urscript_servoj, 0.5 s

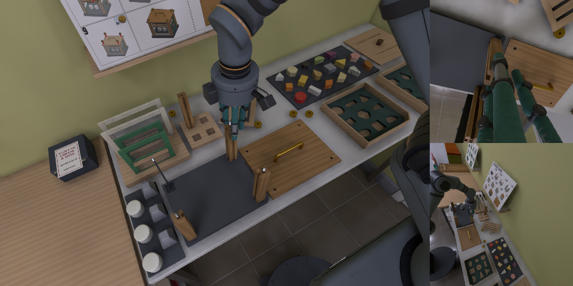R joints 28 -53 32 105 -11 49 -52, 531 87 166, 1 3 -100, 88 -47 -1, 31. Torso joints 855. Base. Camera 192 273 670, 53 -19 -82, -46 -89 -9
servoj([0.4962, -0.9311, 0.5535, 1.8398, -0.1893, 0.8525, -0.8990])
rq_move(193)
set_torso([0.855])
set_base([0.000, 0.000, 0.0000])

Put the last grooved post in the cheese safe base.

servoj([0.4943, -0.9290, 0.5386, 1.8391, -0.1949, 0.8700, -0.9038])
rq_move(171)
